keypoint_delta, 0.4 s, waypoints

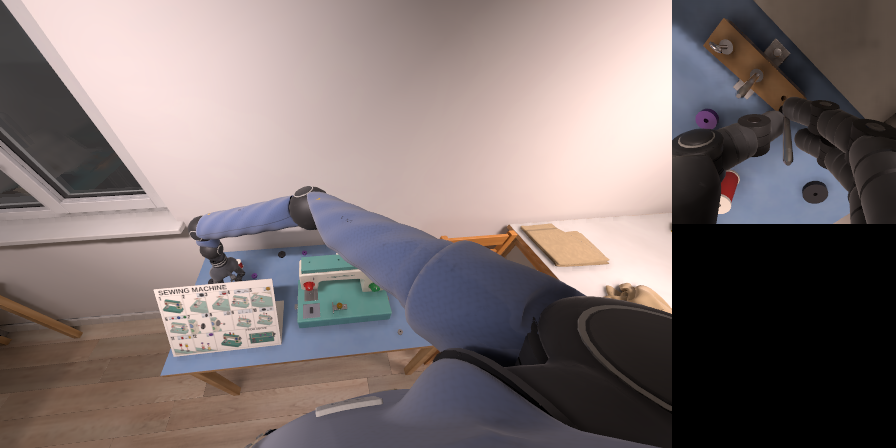R -460 918 520, 0 100 0, -69 0 -72, 2, tips 0 -10 176, 15 8 176, -15 21 178. Base. Head -20 45. Camera 1745, 0 71 70, 100 0 0

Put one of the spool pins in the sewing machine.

R524364503497501496503501502t500505498i500493497m500500500 B500500500
